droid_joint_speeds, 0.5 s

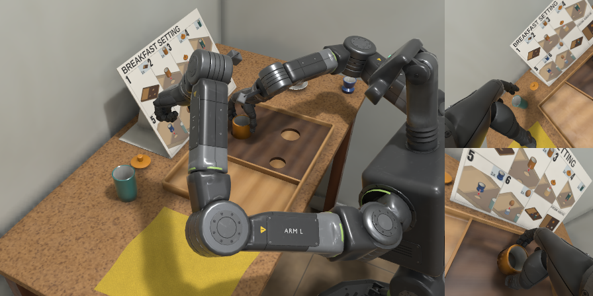R joints 114 18 -86 94 61 -92 84, 597 -21 860, 0 0 -100, 98 -18 0, 70, tips 15 4 124, 24 89 125, 6 89 125, -10 40 66, -21 39 59. L joints 131 53 -73 95 84 -98 41, 551 276 1055, 0 0 -100, -100 0 0, 96, tips 15 12 123, 23 -106 124, 6 -106 125, -10 -40 69, -22 -39 64. Torso joints 118. Base. Camera -68 878 1732, 48 -58 -66, -77 -63 0

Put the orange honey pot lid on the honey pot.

[0.17, 0.02, 0.15, 0.02, 0.18, -0.18, -0.07, 0.27, 0.000, 0.000, 0.000, 0.000, 0.000, 0.000, 0.000, 0.000, 0.000, 0.000, 0.000, 0.000, 0.000, 0.000, 0.000, -0.22, -0.09, -0.07, -0.14, -0.17, 0.24, -0.05, 0.28, 0.001, -0.034, 0.003, 0.003, 0.041, 0.003, 0.000, 0.036, 0.000, 0.000, 0.000, -0.005, 0.002, 0.000, -0.007, 0.000, 0.000, 0.000, 0.000]
